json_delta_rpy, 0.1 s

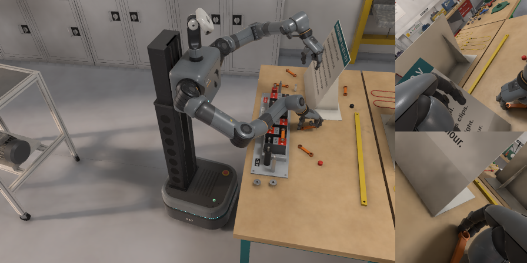R 608 115 16, 0 0 -100, 84 55 0, 81, tips 17 -2 125, 28 93 125, 6 96 124, -13 41 63. L 559 251 302, 0 0 -100, -94 34 0, 37, tips 17 -9 124, 27 -83 125, 6 -44 75, -13 -40 66. Base. Camera 624 -1269 1229, -31 66 -68, 93 37 -7

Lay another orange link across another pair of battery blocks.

{"right": {"position": {"x": -0.7, "y": 0.0, "z": 10.5}, "grip": 0.69, "ring": {"ring_x": 0.0, "ring_y": 0.0, "ring_z": -1.6}}}
